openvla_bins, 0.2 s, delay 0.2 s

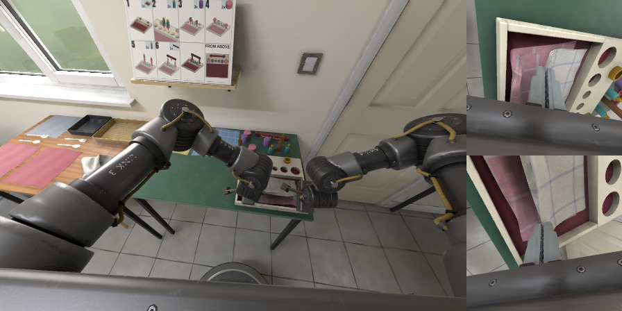R 270 176 664, 7 26 96, 14 -96 25, 2. L 69 153 684, 7 26 96, 14 -96 25, 2. Base. Head 3 49. Camera 1447, 0 -66 -75

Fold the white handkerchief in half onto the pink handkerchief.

127 134 128 130 128 128 0 128 133 128 129 128 128 0 128 128 128 128 128
